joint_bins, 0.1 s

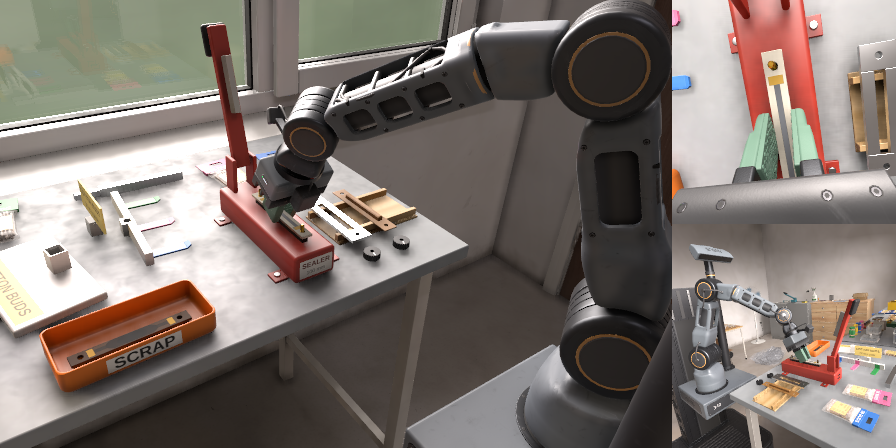R joints -29 10 109 -22 37 42, 502 198 71, 48 1 -88, 3 -100 0, 17. Torso joints 240. Camera -150 563 504, 69 -50 -53, -56 -83 5

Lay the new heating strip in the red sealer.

128 128 128 128 128 128 86 128
